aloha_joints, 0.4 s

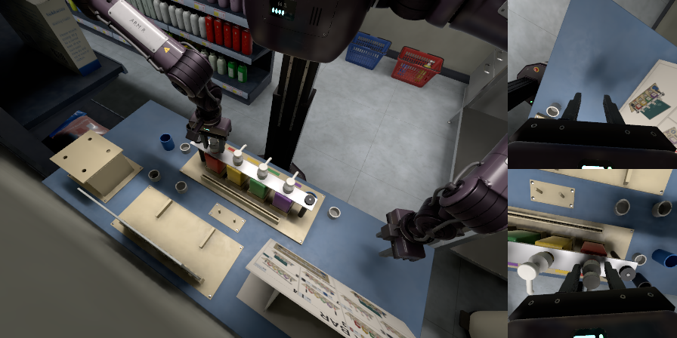R joints 76 44 -106 121 -72 -22 158, 325 -145 133, 0 0 -100, 11 -99 0, 45. L joints 78 73 -110 94 -59 -5 36, 405 418 97, 0 -1 -100, 97 26 0, 41. Torso joints 890. Base. Camera 703 129 719, -51 -18 -84, -39 92 4
[1.367, 1.270, -1.922, 1.647, -1.027, -0.095, 0.624, 0.37, 1.329, 0.772, -1.851, 2.118, -1.262, -0.379, 2.765, 0.41, 0.890, 0.000, 0.000, 0.000]

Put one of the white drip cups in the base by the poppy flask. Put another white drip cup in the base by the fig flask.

[1.367, 1.271, -1.922, 1.647, -1.026, -0.095, 0.623, 0.37, 1.339, 0.778, -1.842, 2.135, -1.277, -0.370, 2.782, 0.41, 0.890, 0.000, 0.000, 0.000]
